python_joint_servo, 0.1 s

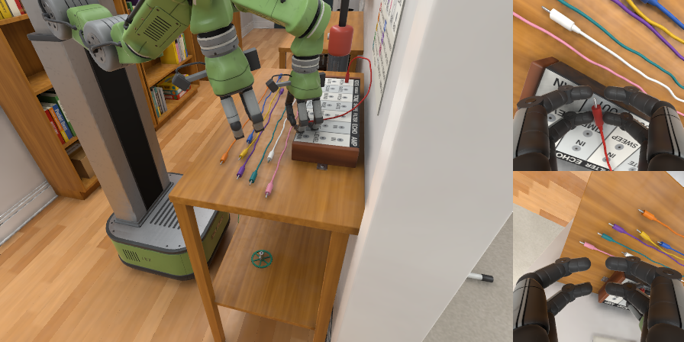R joints 23 -5 68 58 130 149 -19, 524 -341 905, 18 11 -98, -50 87 1, 16, tips 18 -16 130, 18 16 131, -18 16 130, -18 -16 131. L joints -33 61 9 13 30 -98 3, 600 -136 802, 0 0 -100, -50 87 0, 12, tips 18 13 131, 18 -14 130, -18 -13 131, -18 13 131. Torso joints 654. Base. Camera 689 -800 1183, -25 75 -61, 96 28 -4
right.servo_j([0.403, -0.095, 1.193, 1.010, 2.261, 2.603, -0.335])
right.gripper.move(0.016)
right.move_thumb(0.018, -0.016, 0.130)
right.move_index(0.018, 0.016, 0.131)
right.move_middle(-0.018, 0.016, 0.130)
right.move_ring(-0.018, -0.016, 0.131)
left.servo_j([-0.573, 1.058, 0.154, 0.225, 0.521, -1.719, 0.053])
left.gripper.move(0.012)
left.move_thumb(0.018, 0.013, 0.131)
left.move_index(0.018, -0.014, 0.130)
left.move_middle(-0.018, -0.013, 0.131)
left.move_ring(-0.018, 0.013, 0.131)
torso.move(0.654)
base.move(0.000, 0.000, 0.000)

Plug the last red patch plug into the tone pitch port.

right.servo_j([0.402, -0.094, 1.192, 1.009, 2.261, 2.602, -0.335])
right.move_thumb(0.018, -0.017, 0.130)
right.move_ring(-0.018, -0.015, 0.131)
left.servo_j([-0.573, 1.063, 0.144, 0.225, 0.520, -1.716, 0.051])
left.gripper.move(0.005)
left.move_thumb(0.018, 0.010, 0.130)
left.move_index(0.018, -0.010, 0.130)
left.move_middle(-0.018, -0.010, 0.131)
left.move_ring(-0.018, 0.010, 0.131)
